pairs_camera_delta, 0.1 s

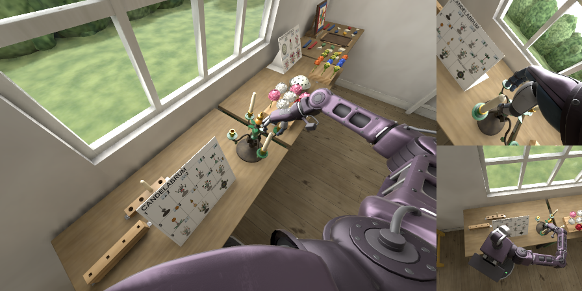R 218 -57 633, -5 59 81, -92 -33 19, 37, tips 13 14 104, 19 64 105, 4 63 105, -8 34 56, -18 33 50. Base. Camera 832, 0 -57 -82

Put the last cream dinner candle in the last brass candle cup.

position x=+0 y=-7 z=-9 rotation rx=-0.1 ry=-0.1 rz=+0.0 grip=-1 thumb thumb_x=+0 thumb_y=+0 thumb_z=+0 index index_x=+0 index_y=+0 index_z=+0 middle middle_x=+0 middle_y=+0 middle_z=+0 ring ring_x=+0 ring_y=+0 ring_z=+0 little little_x=+0 little_y=+0 little_z=+0
